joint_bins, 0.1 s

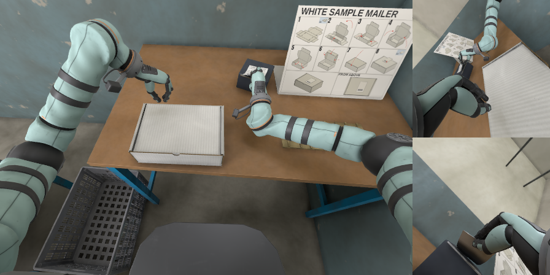R joints 60 41 -75 85 -25 -79 140, 675 -149 913, 90 -2 -43, 43 -1 90, 0, tips 13 34 104, 16 42 105, 3 42 105. L joints 51 37 -16 102 107 -114 17, 514 147 953, -2 5 -100, -39 92 5, 4, tips 13 -31 105, 18 -48 105, 4 -48 106. Torso joints 227. Base. Head 2 50. Camera 146 2 1335, 52 2 -85, 3 -100 0

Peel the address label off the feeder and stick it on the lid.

129 131 131 135 128 125 125 0 128 128 128 128 128 128 128 128 128 128 128 128 127 128 128 128 14 128 128 128 128 128 128 128 128 128 128 128 128 128 128 128
